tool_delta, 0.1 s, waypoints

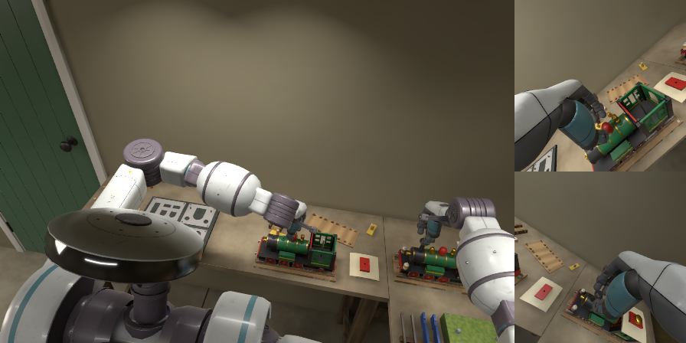R 537 862 722, 0 100 0, 21 0 98, 18, tips 21 39 153, 34 77 155, 9 77 154. L 131 939 802, -2 100 6, -38 5 -93, 26, tips 21 -34 153, 34 -81 155, 9 -81 154. Base. Camera 1115, 0 64 77, 100 -1 0

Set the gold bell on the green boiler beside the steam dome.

R577523520501500498501t500500500i500500500m500500500 L460503429500500500501t500500500i500499500m500500500 B500500500
